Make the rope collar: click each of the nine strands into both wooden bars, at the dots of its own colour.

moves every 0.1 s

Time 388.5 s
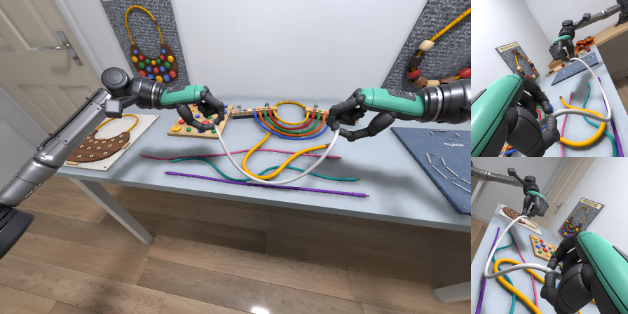C544 R549558326446582518427444538000t517538605i519556608m506545563r490543556l478541551e621547233 L486559337557582494418557490000t518464609i519445608m507455563r490457556l478458551e396562275 E510527

hold
hold
hold
hold
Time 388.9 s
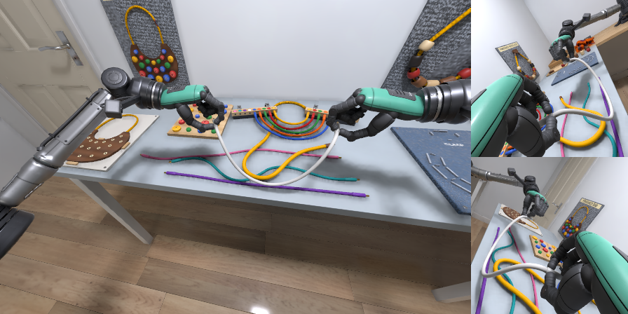C544 R549558326446582518427444538000t517538605i519556608m506545563r490543556l478541551e621547233 L486559337557582494418557490000t518464609i519445608m507455563r490457556l478458551e396562275 E510527

hold
hold
hold
hold
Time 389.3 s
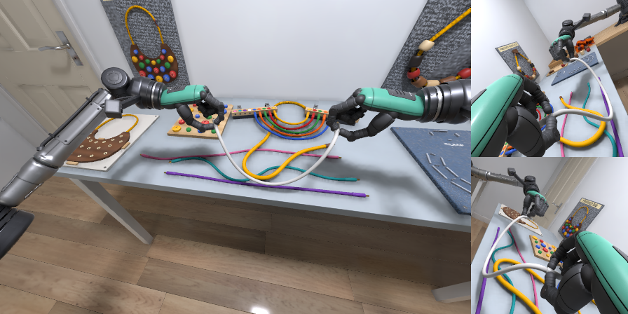C544 R549558326446582518427444538000t517538605i519556608m506545563r490543556l478541551e621547233 L486559337557582494418557490000t518464609i519445608m507455563r490457556l478458551e396562275 E510527

B501500500
B505498500
B511494500
B519490500
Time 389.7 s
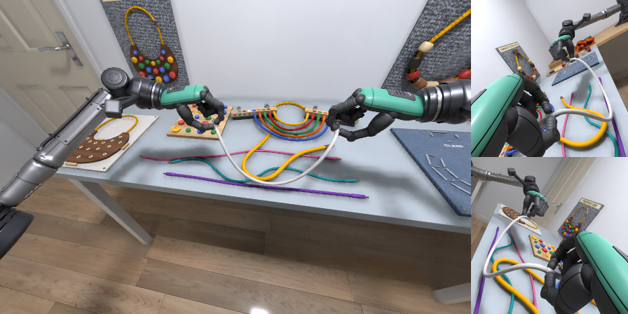C544 R550558326446582518427444538000t517538605i519556608m506545563r490543556l478541551e622547234 L486559338558582494418557490000t518464609i519445608m507455563r490457556l478458551e396562276 E510527

L502501502 B525487500
B530485500
B534483500
B537482500
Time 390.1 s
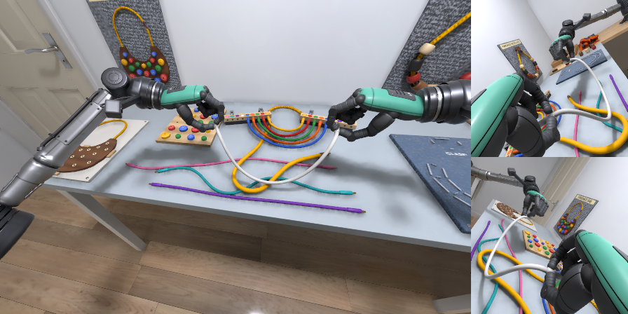C544 R549558326446582518427444538000t517538605i519556608m506545563r490543556l478541551e621547233 L486559338557582494418557490000t518464609i519445608m507455563r490457556l478458551e396562276 E510527

B538482500
B538482500
B536482500
B533483501
